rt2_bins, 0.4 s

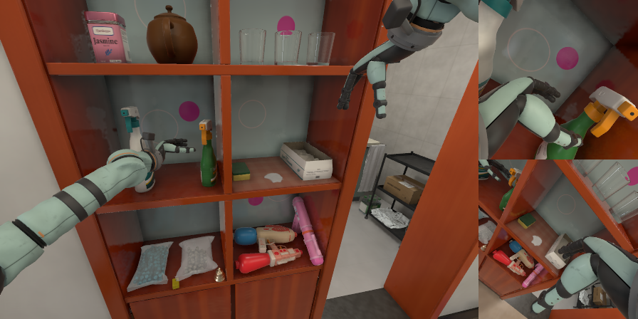R 433 -311 1499, 0 0 -100, 100 0 0, 81, tips 13 -10 103, 18 89 104, 3 90 105. L 717 32 1348, 34 -94 -9, -94 -34 0, 70, tips 13 2 104, 18 -80 105, 3 -81 105. Head -10 22. Camera 93 -18 1558, 90 -17 -39, -18 -98 0

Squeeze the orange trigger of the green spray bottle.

0 128 128 128 128 128 128 0 128 128 128 128 128 128 128 128 128 137 102 126 128 128 128 88 128 122 128 128 132 128 128 130 128 128 128
